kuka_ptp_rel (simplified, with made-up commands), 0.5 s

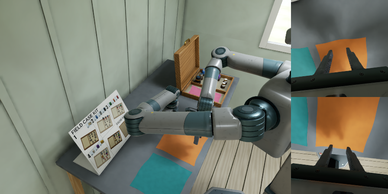R joints 88 -7 -115 115 -103 69 -77, 346 114 96, 0 0 -100, 37 -93 0, 49. L joints 73 41 -92 114 72 -83 97, 525 185 97, 0 0 -100, 38 -93 0, 49. Torso joints 796. Base. Camera -151 857 1045, 64 -47 -61, -59 -81 0

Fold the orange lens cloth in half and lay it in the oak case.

R: PTP_REL {A1 -2.28, A2 0.08, A3 -2.23, A4 -1.34, A5 -2.62, A6 -1.04, A7 -0.21}
L: PTP_REL {A1 -2.00, A2 -0.99, A3 -0.74, A4 -2.01, A5 -2.07, A6 1.51, A7 -0.48}
